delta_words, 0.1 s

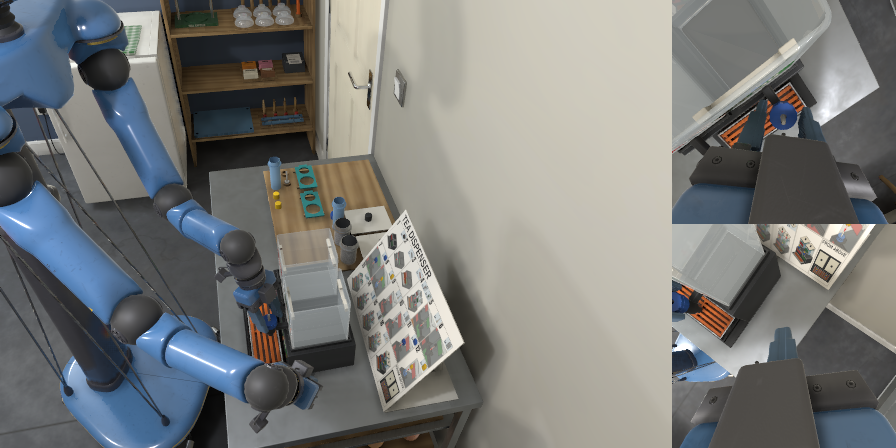R -26 994 537, 31 82 48, 84 0 -54, 0. L -131 1030 723, 26 95 -17, -55 0 -83, 44. Base. Camera 1194, 2 70 72, 100 -3 0

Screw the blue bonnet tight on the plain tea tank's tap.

R right 0 open 1 L right 0 ccw 19 open 5 B500500500
